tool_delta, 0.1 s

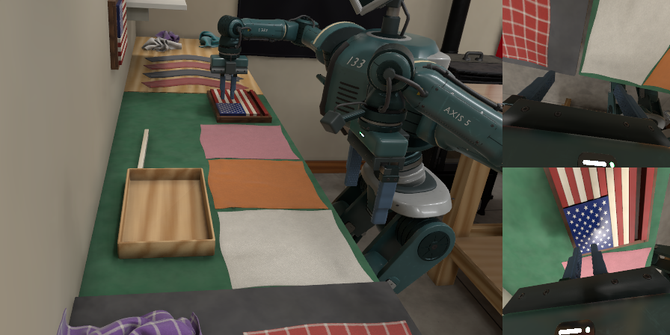R -40 456 1477, 1 100 0, 98 -1 17, 19. L 210 362 685, 0 100 0, -16 0 99, 110. Base. Camera 535, 3 43 90, 100 -8 0

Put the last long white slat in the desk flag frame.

R468470500501501501500
